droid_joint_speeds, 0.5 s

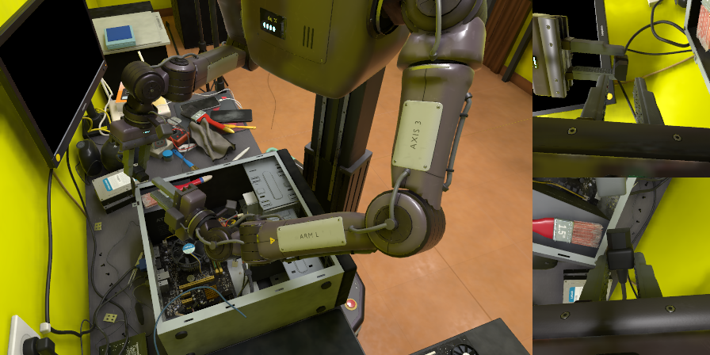R joints -25 12 -8 133 23 -88 78, 375 -242 293, 32 -6 -94, 95 6 32, 27. L joints 39 22 -98 76 15 38 -64, 375 -163 278, 3 -100 7, 32 -6 -94, 27. Torso joints 933. Base. Camera 635 401 901, -51 -47 -72, -67 74 0

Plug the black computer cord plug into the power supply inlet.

[0.00, -0.01, 0.01, 0.00, 0.00, 0.00, -0.01, 0.87, -0.01, -0.14, 0.02, -0.12, -0.01, 0.00, 0.00, 0.75, 0.000, 0.000, 0.000, 0.000]
